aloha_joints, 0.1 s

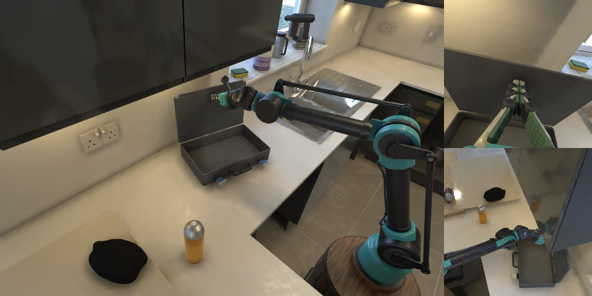R joints -11 25 95 -43 36 49, 1102 36 285, 87 -23 -43, -26 -97 0, 0. Camera 378 796 864, 50 -58 -64, -72 -69 6
[-0.199, 0.437, 1.665, -0.753, 0.626, 0.857, 0.00]

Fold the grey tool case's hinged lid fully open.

[-0.187, 0.474, 1.656, -0.746, 0.615, 0.846, 0.00]
